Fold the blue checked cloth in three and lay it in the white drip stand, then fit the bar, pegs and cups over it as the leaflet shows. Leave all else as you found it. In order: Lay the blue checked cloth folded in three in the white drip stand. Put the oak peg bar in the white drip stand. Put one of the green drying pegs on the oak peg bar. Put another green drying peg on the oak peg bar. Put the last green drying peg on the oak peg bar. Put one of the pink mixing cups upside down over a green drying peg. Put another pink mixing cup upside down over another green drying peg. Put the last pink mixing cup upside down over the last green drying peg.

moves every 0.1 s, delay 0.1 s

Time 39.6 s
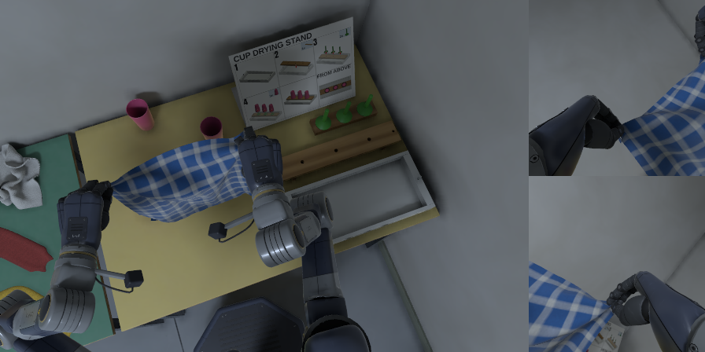C572 R489696330486576564484435574000t516549621i527552625m506555626r490543556l478542551e526742304 L420696305498576565502565424000t519452622i516442626m505460619r490457556l478458551e366729245

hold
hold
hold
hold
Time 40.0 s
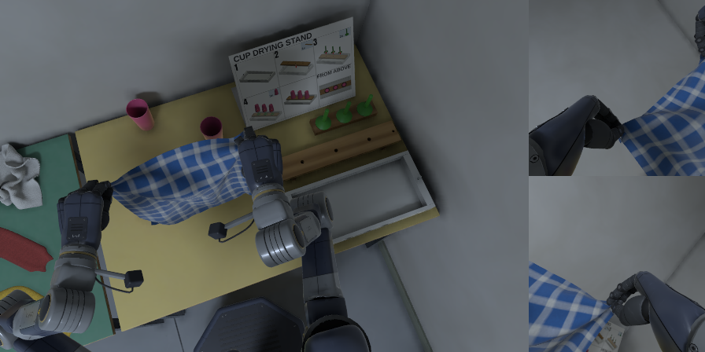C572 R489696330486576564484435574000t516549621i527552625m506555626r490543556l478542551e526742304 L420696305498576565502565424000t519452622i516442626m505460619r490457556l478458551e366729245

hold
hold
hold
hold
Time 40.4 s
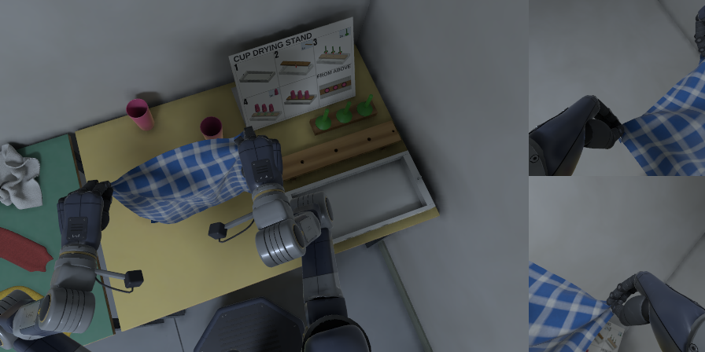C572 R489696330486576564484435574000t516549621i527552625m506555626r490543556l478542551e526742304 L420696305498576565502565424000t519452622i516442626m505460619r490457556l478458551e366729245

hold
hold
hold
hold
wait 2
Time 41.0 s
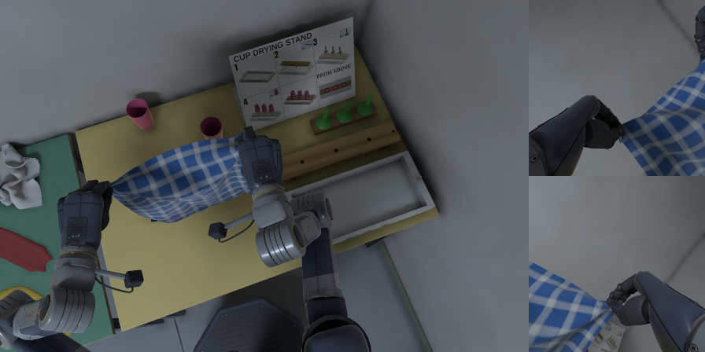C572 R489696330486576564484435574000t516549621i527552625m506555626r490543556l478542551e526742304 L420696305498576565502565424000t519452622i516442626m505460619r490457556l478458551e366729245

hold
hold
hold
R507499502 L506499500501499500500
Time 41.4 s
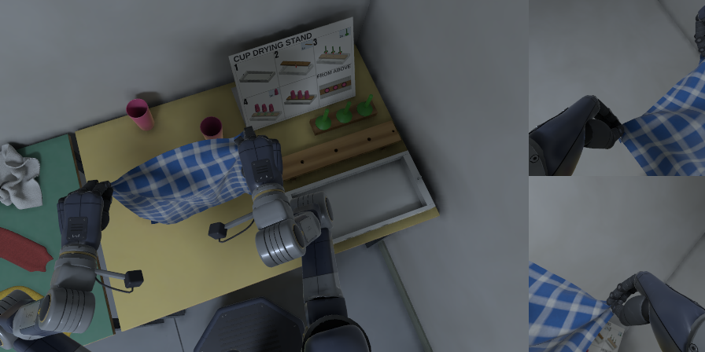C572 R489696330486576564484435574000t516549621i527552625m506555626r490543556l478542551e526742304 L420696305498576565502565424000t519452622i516442626m505460619r490457556l478458551e366729245

R514499505501499500500 L513499503
R521500508 L520500506501499501500
R526500511502499501500 L525500509502498501500
R532500514502498501500 L531499511503498500500
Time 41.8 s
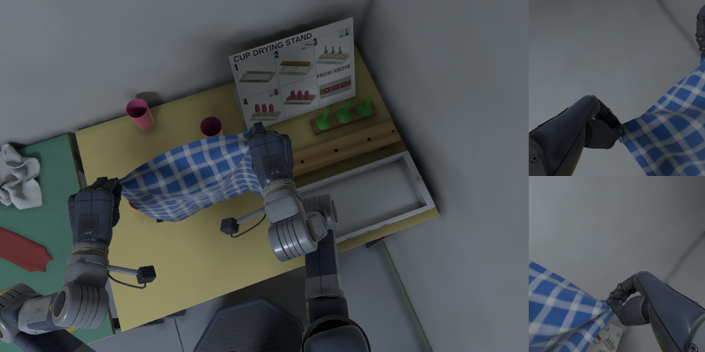C572 R495696333485575564483434573000t516549621i527552625m506555626r490543556l478542551e529744303 L426696308496575566503566425000t519452622i516442626m505460619r490457556l478458551e368726249

R536500516502498501500 L535499512502498500500e519481522
R540500519503498501500e526516492 L538500513503497501500
R543500520503498501500 L540500514503497501500
R545500520503498501500 L542500514503497500500
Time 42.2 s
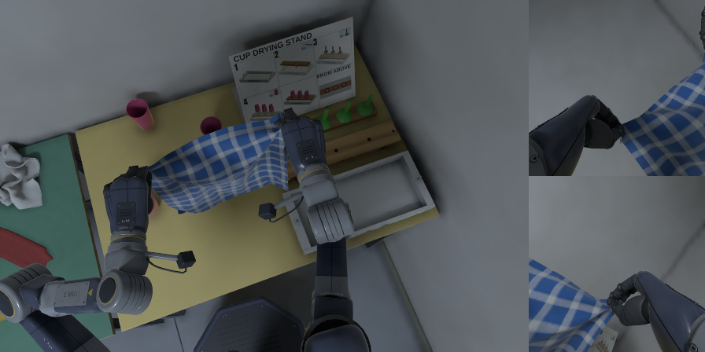C572 R511696341482573566482431570000t516549621i527552625m506555626r490543556l478542551e539750301 L441696314493572569506569428000t519452622i516442626m505460619r490457556l478458551e377718258

R544499520504498501500 L542499515503497500500
R543499520504498501500 L541500515503497500500e536483520
R543500520503498501500 L540500514504497500500
R540500518503498501500 L538499513504497500500
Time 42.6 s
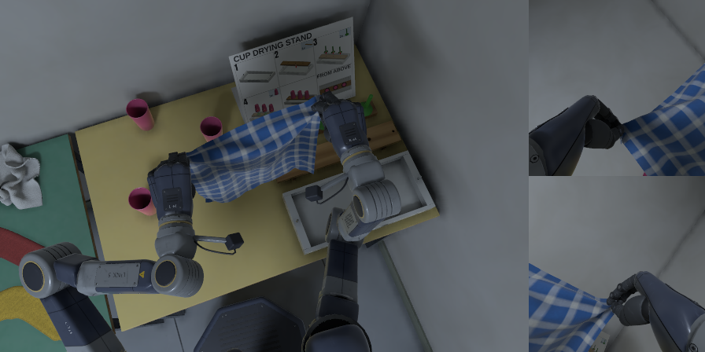C572 R530696351479569569480428567000t516549621i527552625m506555626r490543556l478542551e548755297 L459696321490570571509572431000t519452622i516442626m505460619r490457556l478458551e392710269

R536500516503498501500 L535500512503498500500
R531499514 L529500510502498500500
R525499512502499500500 L523500508502498500500m500501499e524494506
R519499509502499500500 L517499506502499500500
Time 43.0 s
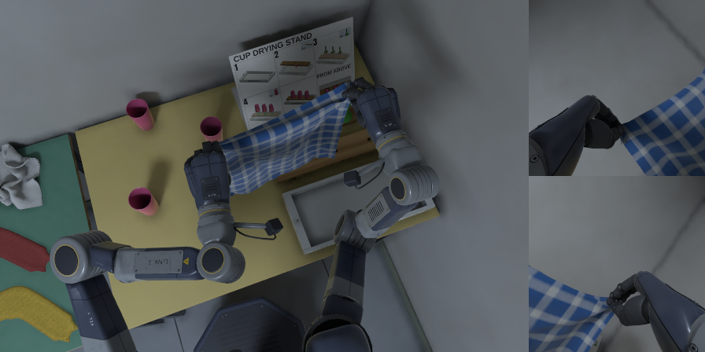C572 R545696358477567570479426564000t516549621i527552625m506555626r490543556l478542551e554756295 L474696327487567573512574434000t519452622i516442626m505461619r490457556l478458551e408707275

R513499505 L512499504
R506498502501500500500 L506499501501500500500
hold
R499499498
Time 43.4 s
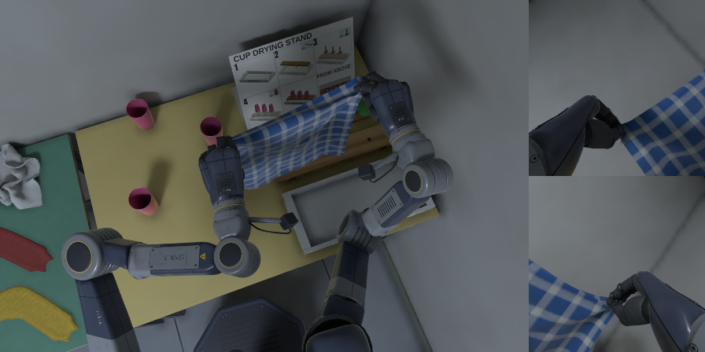C572 R551696361476566571479425563000t516549621i527552625m506555626r490543556l478542551e556755294 L479696329486566574512575435000t519452622i516442626m505460618r490457556l478458551e414705276

hold
hold
hold
R498498498
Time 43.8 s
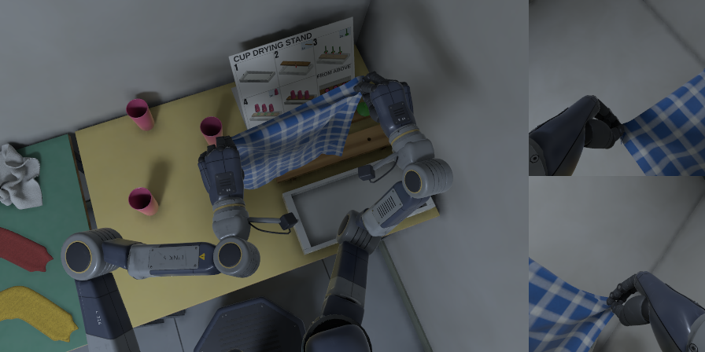C572 R551696361476566571479425562000t516549621i527552625m506555626r490543556l478542551e556755294 L479696329486566574512575435000t519452622i516442626m505460618r490457556l478458551e414705276

L498500498
hold
R498499498 L498499499
hold
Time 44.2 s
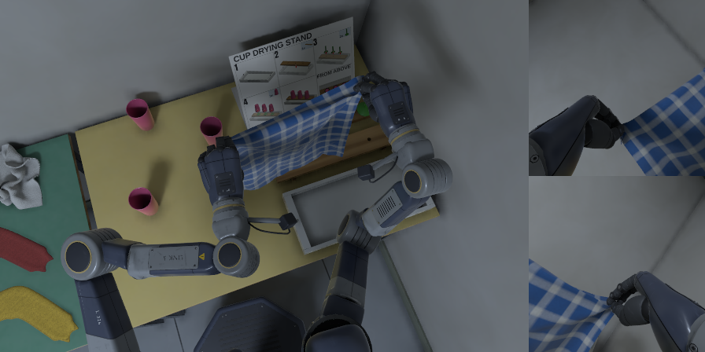C572 R550696361476566571479425563000t516549621i527552625m506555626r490543556l478542551e556755294 L478696329486566574512575435000t519452622i516442626m505460618r490457556l478458551e413706276

L499499498
hold
B498497500
B493490498
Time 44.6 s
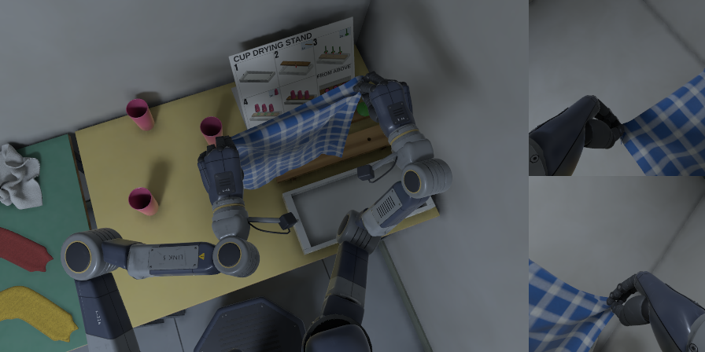C572 R550696361476566571479425563000t516549621i527552625m506555626r490543556l478542551e556755294 L478696329486566574512575435000t519452622i516442626m505460618r490457556l478458551e413706276

B486480496
B478469493
B472460491
B467454490
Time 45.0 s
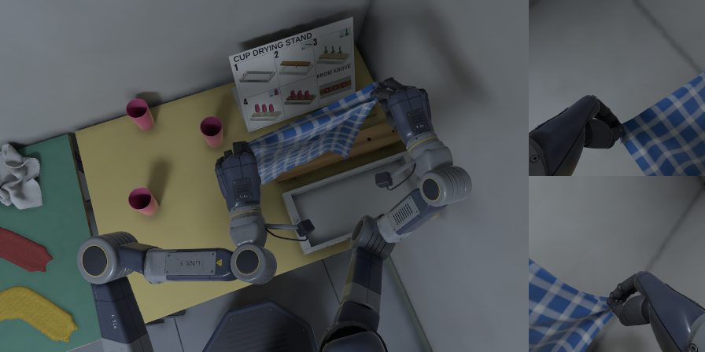C572 R562696356477566571479425563000t516549621i527552625m506555626r490543556l478542551e566755290 L490696325488566574511575435000t519452622i516442626m505461618r490457556l478458551e424705273

B465451490
B464449490
B465450490
B467454490
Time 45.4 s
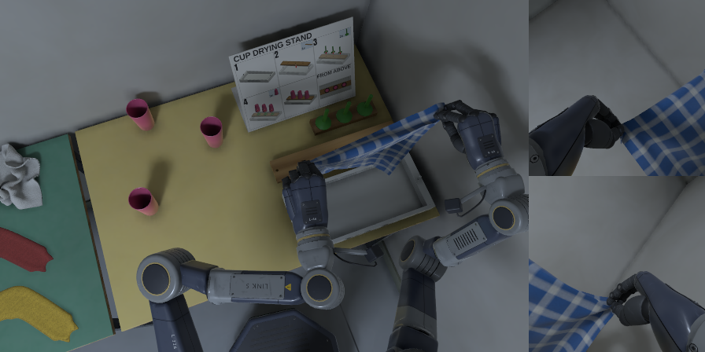C572 R594696343479566572482425563000t516549621i527552625m506555626r490543556l478542551e593755278 L521696315489566575509575435000t519452622i516442626m505461618r490457556l478458551e450705266

B471460491
B477468493
B484477495
B491488497
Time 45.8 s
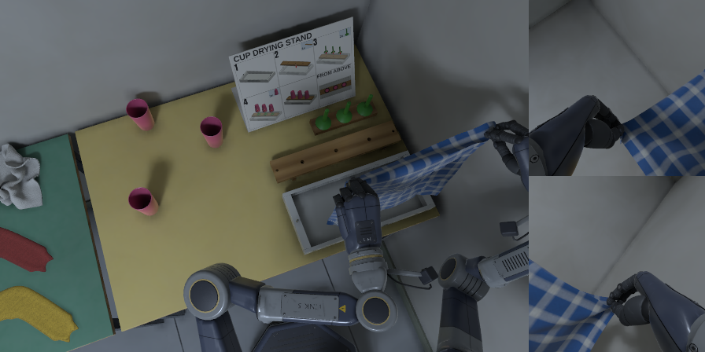C572 R617696333481566573484425564000t516549621i527552625m506555626r490543556l478542551e615755267 L543696306491566575507576435000t519452622i516442626m505461618r490457556l478458551e472706259

hold
hold
hold
hold
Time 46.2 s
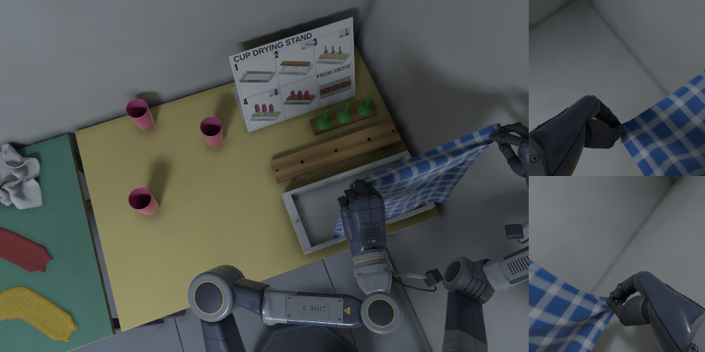C572 R617696332481566573483425564000t516549621i527552625m506555626r490543556l478542551e619755265 L543697306491566575507575435000t519452622i516442626m505461618r490457556l478458551e475706257

hold
hold
hold
hold
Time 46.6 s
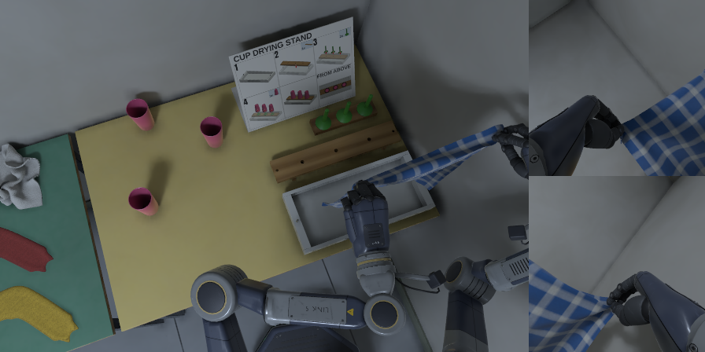C572 R619696332481566573484425564000t516549621i527552625m506555626r490543556l478542551e619755265 L545696305491566575507575435000t519452622i516442626m505461618r490457556l478458551e476706257

hold
hold
hold
hold
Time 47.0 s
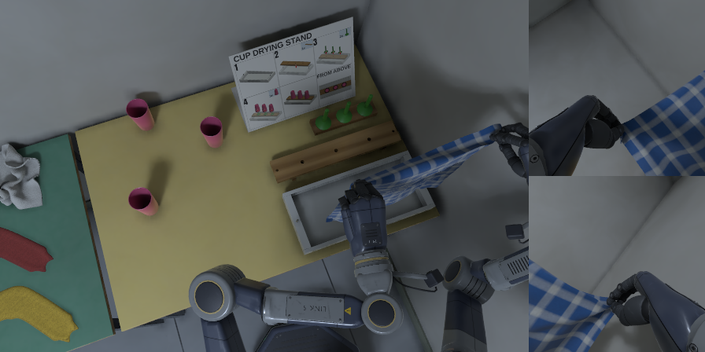C572 R618696332481566573483425564000t516549621i527552625m506555626r490543556l478542551e619755265 L544696306491566575507575435000t519452622i516442626m505461618r490457556l478458551e476706257

hold
hold
hold
hold
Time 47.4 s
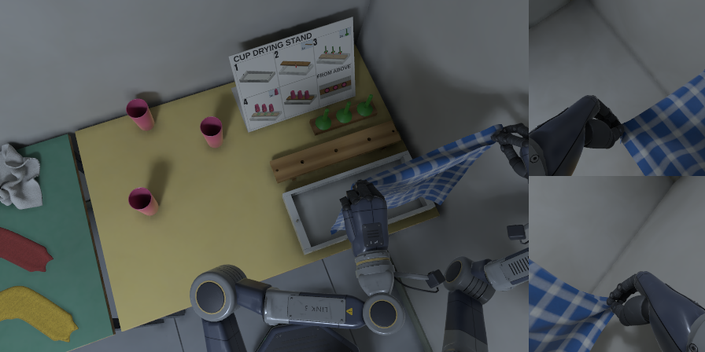C572 R618696332481566573484425564000t516549621i527552625m506555626r490543556l478542551e619755265 L545696306491566575507575435000t519452622i516442626m505461618r490457556l478458551e476706257

hold
hold
hold
hold
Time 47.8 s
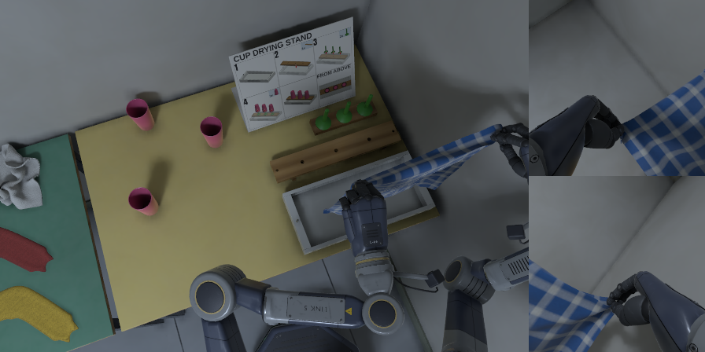C572 R618696332481566573484425564000t516549621i527552625m506555626r490543556l478542551e619755265 L544696306491566575507575435000t519452622i516442626m505461618r490457556l478458551e476706257

hold
hold
hold
hold
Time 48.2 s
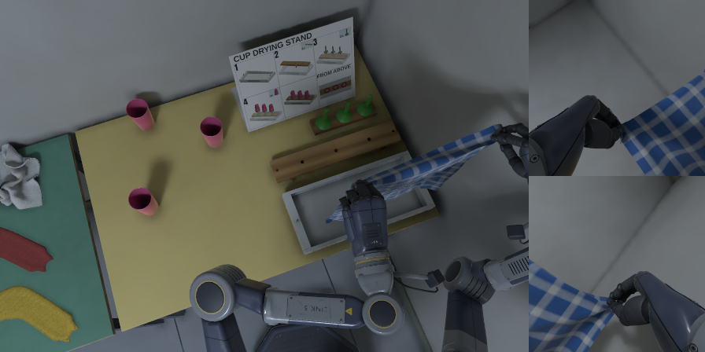C572 R618696332481566573484425564000t516549621i527552625m506555626r490543556l478542551e619755265 L544696306491566575507575435000t519452622i516442626m505461618r490457556l478458551e476706257

hold
hold
hold
hold
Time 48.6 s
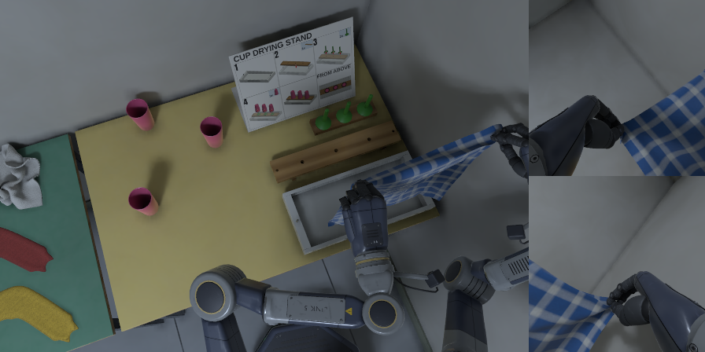C572 R618696332481566573484425564000t516549621i527552625m506555626r490543556l478542551e619755265 L544696306491566575507575435000t519452622i516442626m505461618r490457556l478458551e476706257

hold
hold
hold
hold
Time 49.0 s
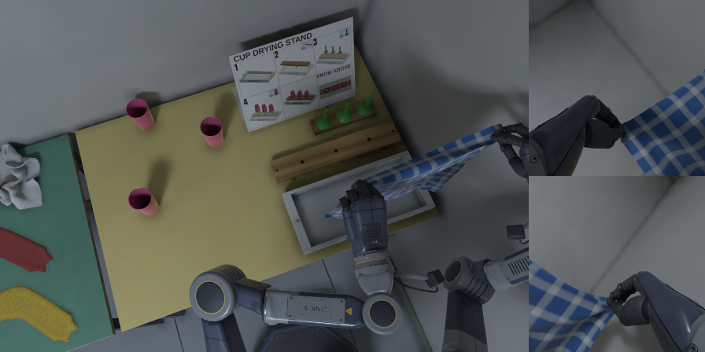C572 R618696332481566573484425564000t516549621i527552625m506555626r490543556l478542551e619755265 L544696306491566575507575435000t519452622i516442626m505461618r490457556l478458551e476706257

hold
hold
hold
hold
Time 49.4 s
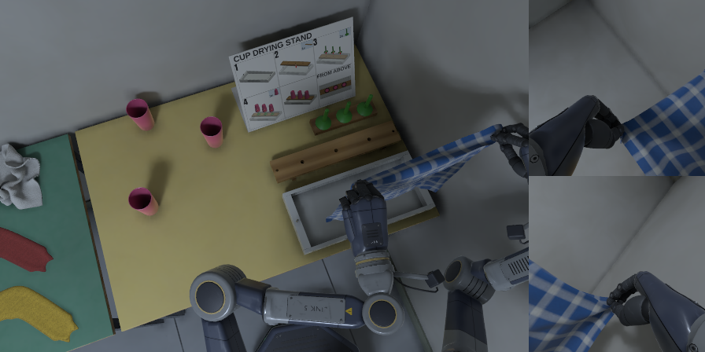C572 R618696332481566573484425564000t516549621i527552625m506555626r490543556l478542551e619755265 L544696306491566575507575435000t519452622i516442626m505461618r490457556l478458551e476706257

hold
hold
hold
hold
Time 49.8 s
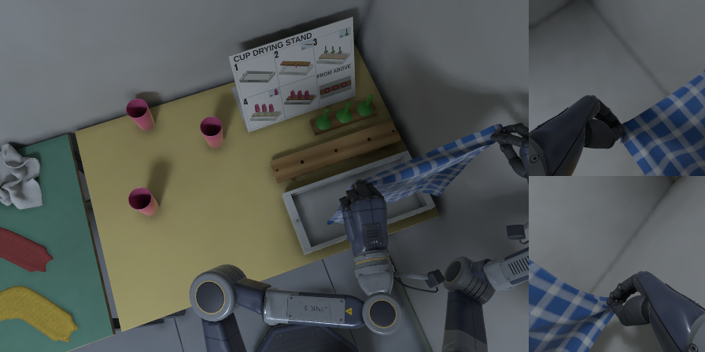C572 R618696332481566573484425564000t516549621i527552625m506555626r490543556l478542551e619755265 L544696306491566575507575435000t519452622i516442626m505461618r490457556l478458551e476706257

hold
hold
hold
hold
